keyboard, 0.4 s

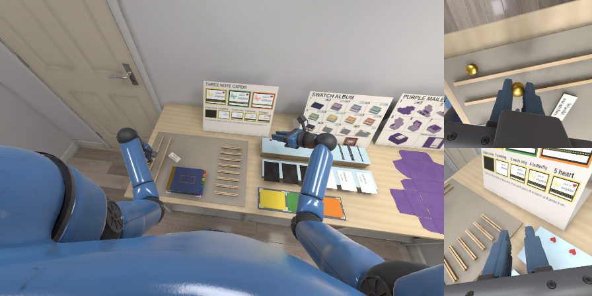R 267 646 488, -57 58 59, 76 10 64, 22. L -388 766 406, -1 100 1, 51 0 86, 19. Base. Head 11 57. Camera 843, 0 84 54, 100 0 0

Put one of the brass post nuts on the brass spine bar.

L> d63 r5 s16 q15 x19
